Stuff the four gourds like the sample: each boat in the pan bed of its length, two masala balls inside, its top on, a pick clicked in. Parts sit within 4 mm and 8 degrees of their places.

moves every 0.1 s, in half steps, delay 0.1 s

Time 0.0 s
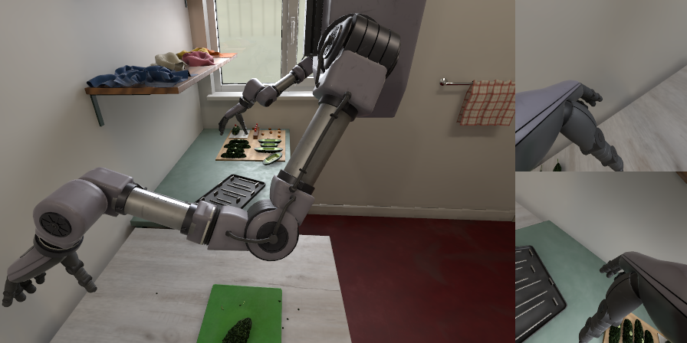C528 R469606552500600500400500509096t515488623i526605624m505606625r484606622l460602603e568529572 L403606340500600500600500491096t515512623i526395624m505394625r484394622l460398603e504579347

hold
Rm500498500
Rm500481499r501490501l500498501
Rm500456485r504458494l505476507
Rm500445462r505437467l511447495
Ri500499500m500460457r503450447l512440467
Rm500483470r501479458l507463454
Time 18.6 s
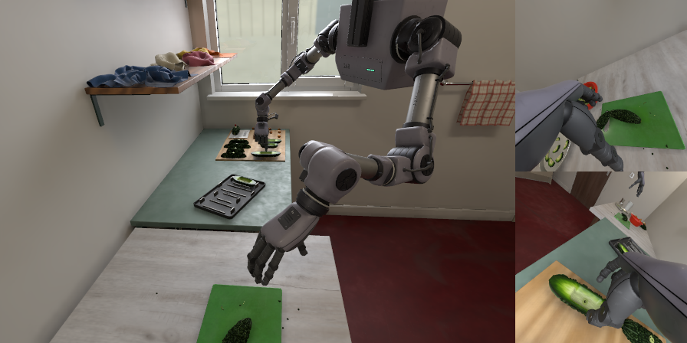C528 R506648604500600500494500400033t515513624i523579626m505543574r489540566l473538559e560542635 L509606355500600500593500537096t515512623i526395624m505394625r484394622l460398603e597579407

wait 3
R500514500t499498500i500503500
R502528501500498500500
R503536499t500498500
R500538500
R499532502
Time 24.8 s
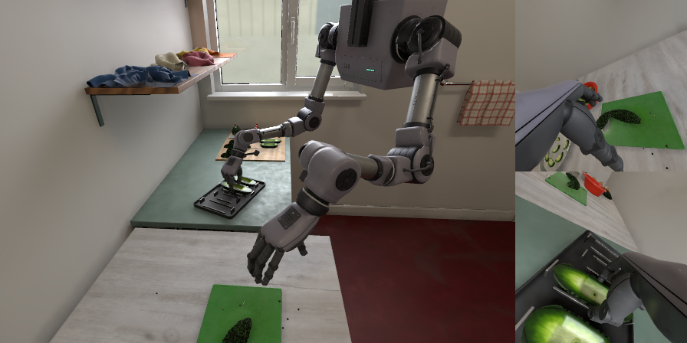C528 R470659515500600500448500415026t515518624i523573626m505545563r488543556l472540551e557593554 L509606355500600500593500537096t515512623i526395624m505394625r484394622l460398603e597579407

Rt500500499i500499500
Rt500499500i500501500
hold
Rt501500500i500501500
Rt500499500
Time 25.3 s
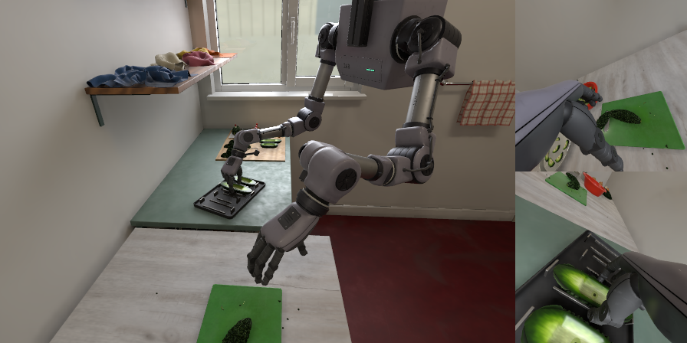C528 R470659515500600500448500415030t515516624i523576626m505545563r488543556l472540551e557593554 L509606355500600500593500537096t515512623i526395624m505394625r484394622l460398603e597579407

Rt500496500i500504500m500500501
Rt500496500i500505499m500499505r500498504l500499504
Rt500498500i500503500m500498507r500497506
Rt500501500m500498508r500497507l500499504
R500498500t500501500m500500506r500499506l500499504
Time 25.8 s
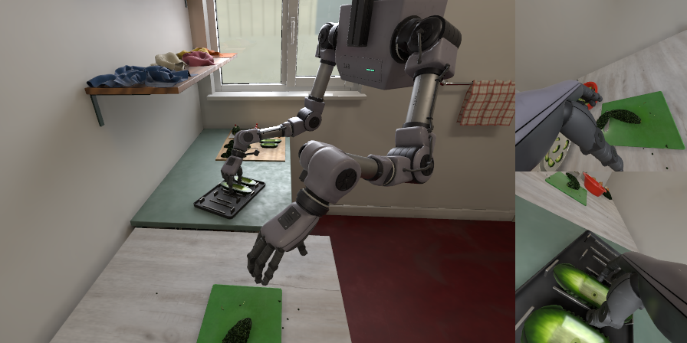C528 R470659515500600500448500415034t515512624i523580626m505543570r489540562l472539555e557593554 L509606355500600500593500538096t515512623i526395624m505394625r484394622l460398603e597579407

R500494500l500499504
R500486500m500501502l500499503
R500478500m500500501l500499502
R501466503r500500501
R503454507
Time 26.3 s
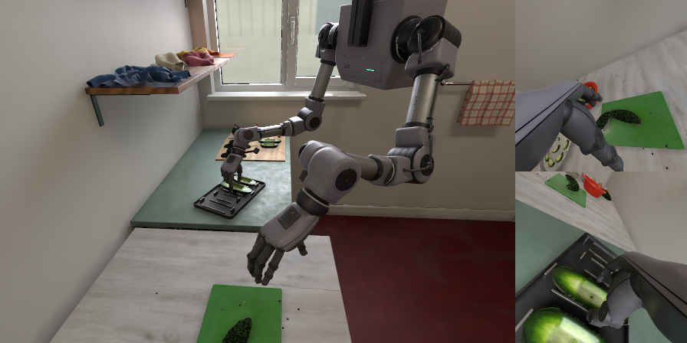C528 R470654516500600500448499415034t515513624i523580626m505544574r489540566l473538559e558593555 L509606355500600500593500537096t515512623i526395624m505394625r484394622l460398603e597579407

R511452528501498498500
R521456562501494498500
R532470594500490500500
R537480612500490500500
R542490619500488500500
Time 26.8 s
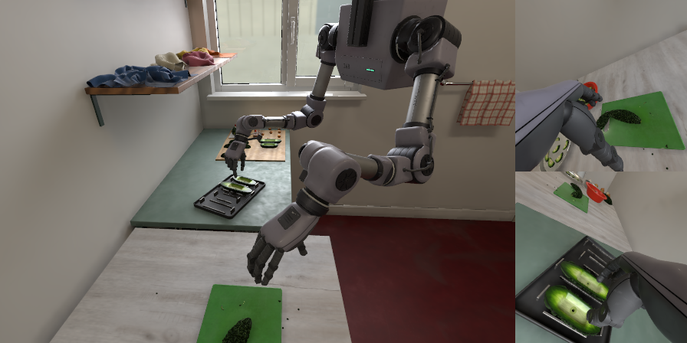C528 R476644533499600500453500412034t515513624i523580626m505544574r489540566l473538559e563592575 L509606355500600500593500537096t515512623i526395624m505394625r484394622l460398603e597579407

R540494618500488500500
R539498617498488499500
R539500620499488497500
R541500621499490497500
R542500619500490500500
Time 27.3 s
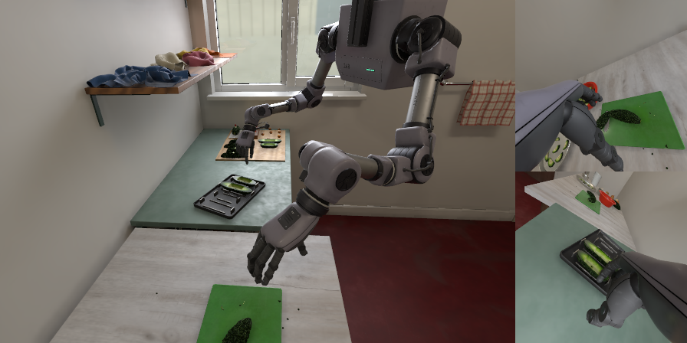C528 R487644564500600500462500407034t515513624i523580626m505544574r489540566l473538559e567574612 L509606355500600500593500537096t515512623i526395624m505394625r484394622l460398603e597579407

R542500619500488500500
R542500619498488499500
R540500618498490499500
R540500618498490499500
R540500618501488498500
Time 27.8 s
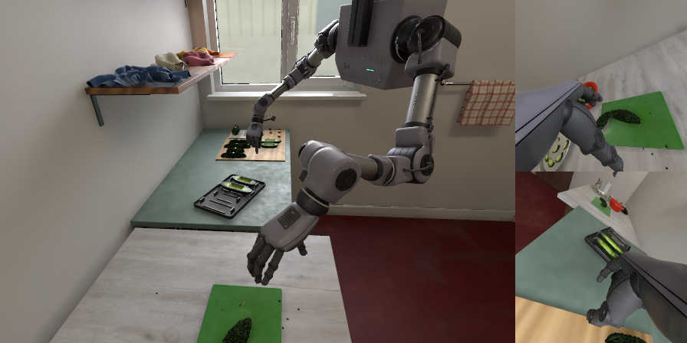C528 R498644595499600500472500404034t515513624i523580626m505544574r489540566l473538559e560542635 L509606355500600500593500537096t515512623i526395624m505394625r484394622l460398603e597579407

R539500617501488498500
R541500617499488497500
R541502617498490499500
R539504608498490499500
R534508594498490499500
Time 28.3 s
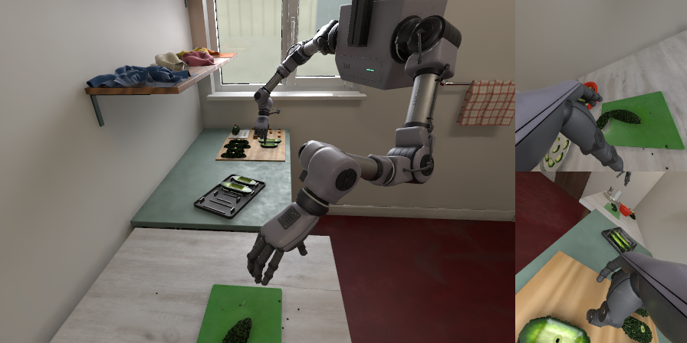C528 R508644625499600500481500402034t515513624i523580626m505544574r489540566l473538559e555531637 L509606355500600500593500537096t515512623i526395624m505394625r484394622l460398603e597579407

R526512569499492497500
R518520544501496498500
R511518521
R505510508
hold
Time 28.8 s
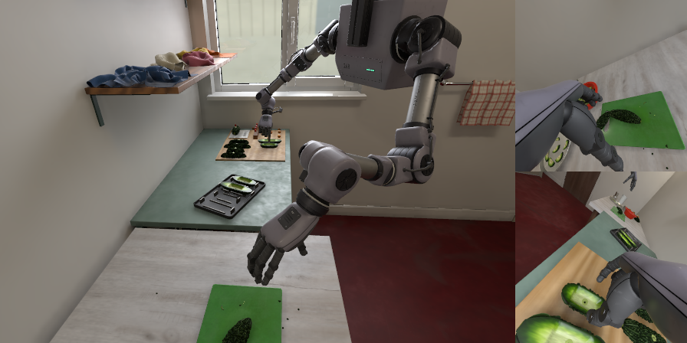C528 R512648636500600500485500401034t515513624i523580626m505544574r489540566l473538559e558539636 L509606355500600500593500538096t515512623i526395624m505394625r484394622l460398603e597579407

hold
hold
hold
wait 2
R498516499500498500500t500499500i500501500
R499532497
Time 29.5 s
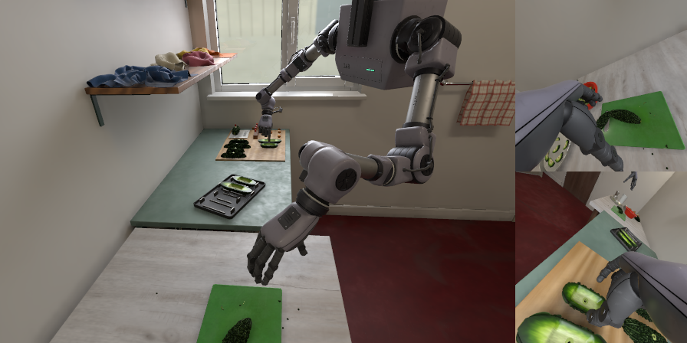C528 R512649636500600501485500401034t515513624i523580626m505544574r489540566l473538559e559540635 L509606355500600500593500538096t515512623i526395624m505394625r484394622l460398603e597579407

R500540496
R499536497500498500500
R498530496
R498522492
R500514493
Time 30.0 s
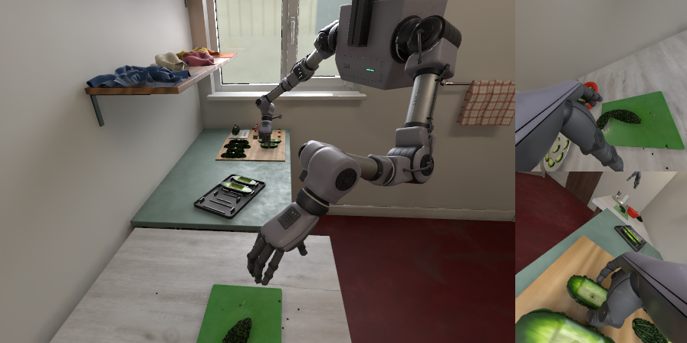C528 R512657635500600500487500401035t515512624i524581626m505544574r489540566l473538559e560552630 L509606355500600500593500538096t515512623i526395624m505394625r484394622l460398603e597579407

hold
hold
hold
Rt500504500i500496500
Rt500505500i499495500
Rt500505500i499495500
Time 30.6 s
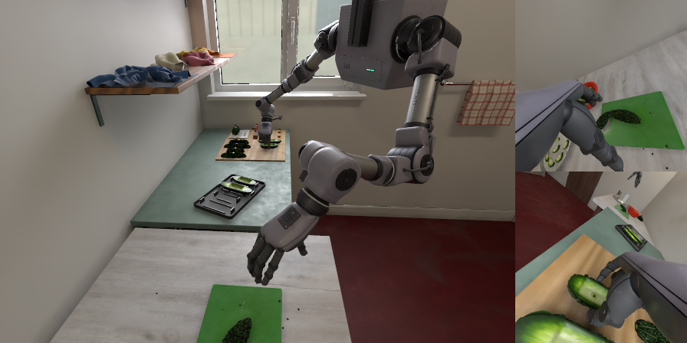C528 R512658634500600500486500401031t515515624i523578626m505544574r489540566l473538559e560553629 L509606355500600500593500537096t515512623i526395624m505394625r484394622l460398603e597579407

Rt500504500i499494500
Rt500499500i500497500
Rt501504500i500494499r500500499
Rt501511499i499490498m500500497r500500497l500500498
Rt501516498i499486497
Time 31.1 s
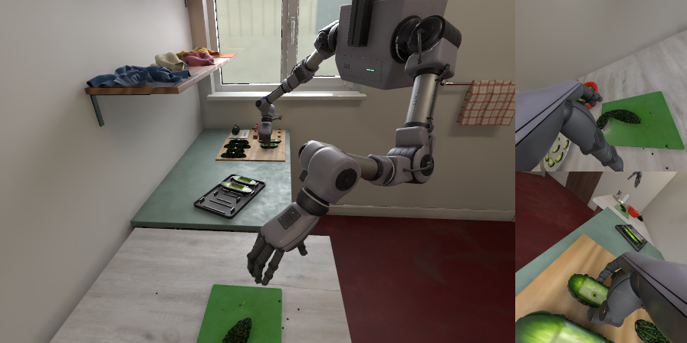C528 R512658634500600500486500401027t515516625i523574626m505544573r489540565l473538559e560553629 L509606355500600500593500538096t515512623i526395624m505394625r484394622l460398603e597579407

R500488500i499487497m500500497r500500497l500500497
R500470500t502516497i499484496m500500497r500500497
R493448489500502500500m500500497r500500497l500500498
R483434466500504500500m500500497r500500497l500500498
R473438432500508500500m500500497r500501497l500500498
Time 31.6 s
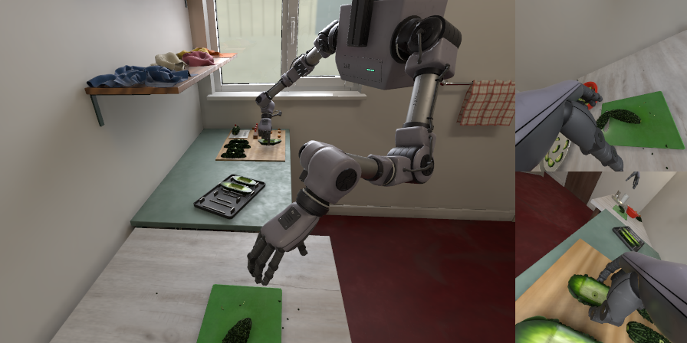C528 R510648632500600501485501401025t514518624i523573626m505544568r489540560l473538555e559539636 L509606355500600500593500537096t515512623i526395624m505394625r484394622l460398603e597579407

R464454398498510499500
R459474379498510499500m500500497r500501498l500501498
R455486370498510499500
R454492371497510501500
R453498373499510502500m500501498r500501499l500501498
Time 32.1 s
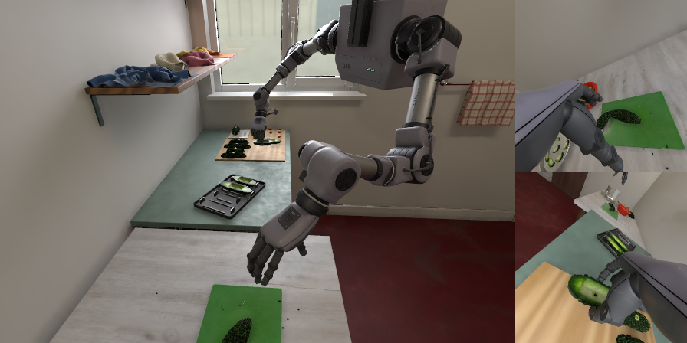C528 R500641602501600500476501403025t514518624i523573626m505544564r488541557l473539553e555533637 L509606355500600500593500538096t515512623i526395624m505394625r484394622l460398603e597579407

R450500371499510502500
R450500374499512502500
R449500373501512503500
R450500371501512503500
R451502369501512503500
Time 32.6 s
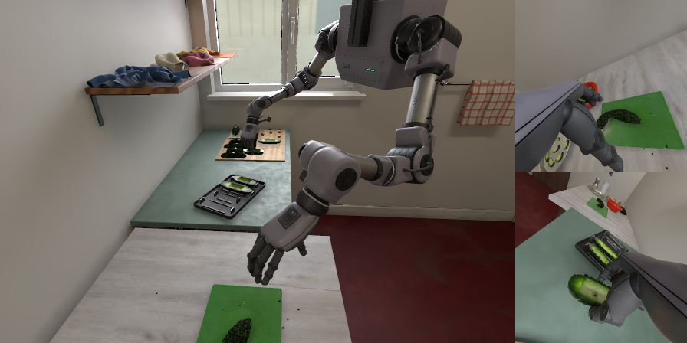C528 R487641569500600500467500406026t514518624i523573626m505545563r488542556l472539551e565568619 L509606355500600500593500538096t515512623i526395624m505394625r484394622l460398603e597579407

R451500369502510501500
R452500370500510500500
R451500372500510500500
R452500375502510501500
R454500376502510501500
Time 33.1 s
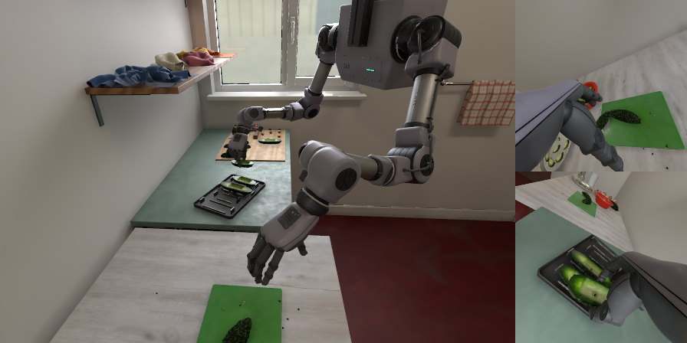C528 R474641536500600500458500409026t514518624i523573626m505545563r488542556l472539551e559591579 L509606355500600500593500538096t515512623i526395624m505394625r484394622l460398603e597579407

R452504370500512500500t504515498r500501499l500501500
R454508371500512500500
R455514381501510503500
R460522396501508503500
R473532425501506503500
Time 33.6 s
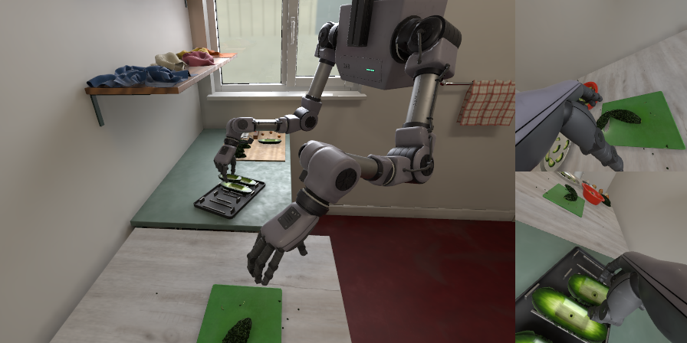C528 R462644504501600500450500413026t515518625i523573625m505545563r488543556l472540551e550590545 L509606355500600500593500538096t515512623i526395624m505394625r484394622l460398603e597579407

R487540464
R496536491500502500500
R501520503500502500500
hold
hold
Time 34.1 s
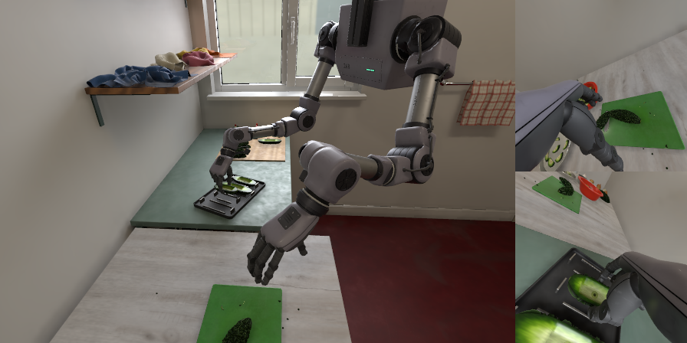C528 R461650499500600500449500414026t515518625i523573625m505545563r488543556l472540551e547589541 L509606355500600500593500537096t515512623i526395624m505394625r484394622l460398603e597579407

hold
R499500502
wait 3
R500514500500504500500t502516497i499485497
R500526500500506500500
R502534501500506500500
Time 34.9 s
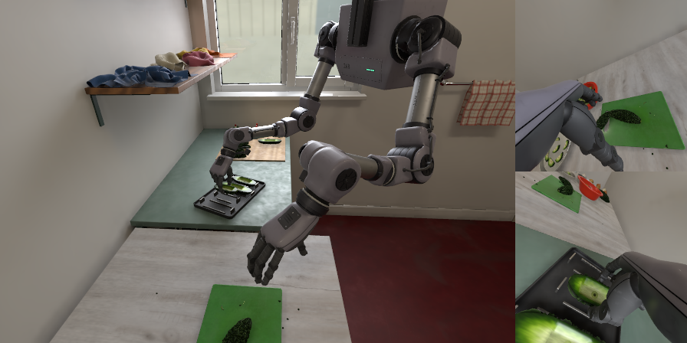C528 R461652500500600500447500415026t515518624i523573626m505545563r488543556l472540551e548589541 L509606355500600500593500538096t515512623i526395624m505394625r484394622l460398603e597579407

R500532500499506502500
R500526500
R500520500
R500510500
hold
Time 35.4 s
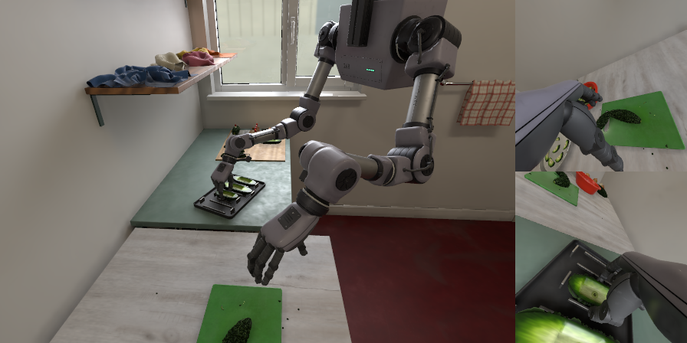C528 R461659500500600500444499417026t515518624i523573626m505545563r488543556l472540551e547589541 L509606355500600500593500538096t515512623i526395624m505394625r484394622l460398603e597579407

hold
Rt501511498i499488498
Rt501504500i500496500
Rt500499500i500501500
hold
hold
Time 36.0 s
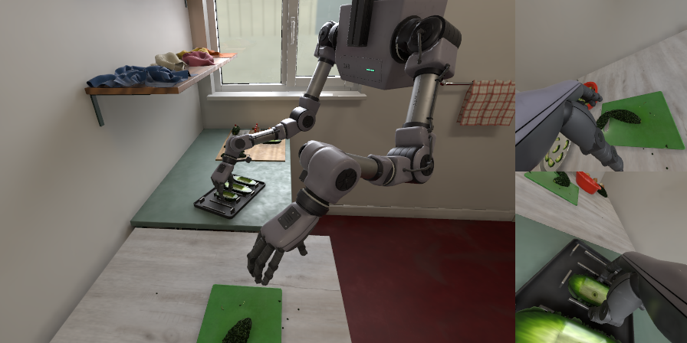C528 R461659500500600500444499417028t514517625i523575626m505545563r488543556l472540551e547589540 L509606355500600500593500537096t515512623i526395624m505394625r484394622l460398603e597579407

Rt500499500i500500499
Rt500497500i500502500
Rt501495500i501505500m500499503r500499503l500499502
Rt501497500m500499506r500498506l500499504
Rt500499500i500502500m500500507r500497507l500499504
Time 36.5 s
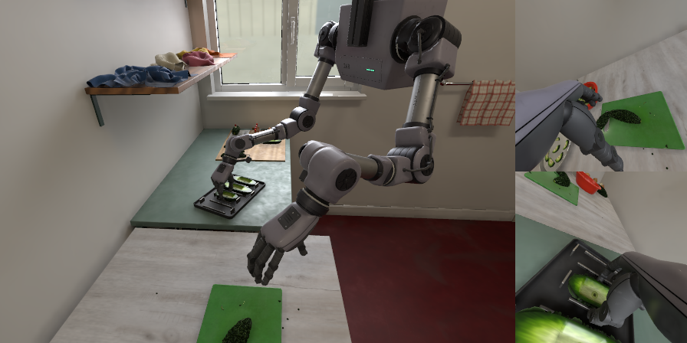C528 R461659500500600500444499417034t515513624i523579626m505544564r488542557l472540552e547589540 L509606355500600500593500538096t515512623i526395624m505394625r484394622l460398603e597579407

Rt500501500m500500506r500498506l500499505
R500496500m500500505r500499504l500499504
R500490500m500500504r500500503l500499504
R500482500
R499472502m500500501
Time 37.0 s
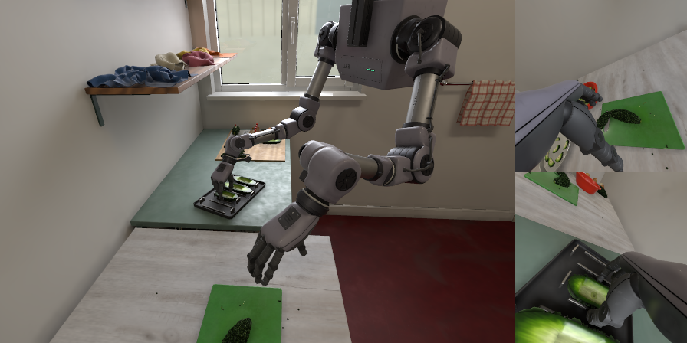C528 R461658500500600500444499417034t515513624i523580626m505544573r489540565l473538559e548589541 L509606355500600500593500537096t515512623i526395624m505394625r484394622l460398603e597579407

R501460505
R504452512501502498500
R511458528501512498500
R518468548500526500500
R527478575500538500500
